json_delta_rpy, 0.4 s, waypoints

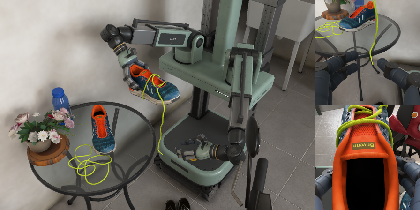R 545 -50 996, -2 74 -67, 100 1 -1, 74, tips 0 -48 145, 12 43 146, -12 42 147. L 584 205 792, 15 -92 -36, -99 -16 -1, 30, tips 0 24 145, 12 -23 147, -12 -23 147. Camera 1319 698 1758, -58 -50 -64, -65 76 1

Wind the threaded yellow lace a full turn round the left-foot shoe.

{"right": {"position": {"x": -1.1, "y": 64.7, "z": 49.2}, "rotation": {"roll": 4.7, "pitch": -1.3, "yaw": 7.0}, "grip": 0.46, "thumb": {"thumb_x": 0.0, "thumb_y": 26.4, "thumb_z": -3.6}, "index": {"index_x": 0.0, "index_y": -22.3, "index_z": -4.4}, "middle": {"middle_x": 0.0, "middle_y": -21.9, "middle_z": -3.1}}, "left": {"position": {"x": -14.2, "y": 16.9, "z": -59.7}, "rotation": {"roll": -7.7, "pitch": -0.4, "yaw": 2.5}, "thumb": {"thumb_x": 0.0, "thumb_y": -0.1, "thumb_z": -0.2}, "index": {"index_x": 0.0, "index_y": 0.2, "index_z": 0.0}, "middle": {"middle_x": 0.0, "middle_y": 0.1, "middle_z": -0.4}}}
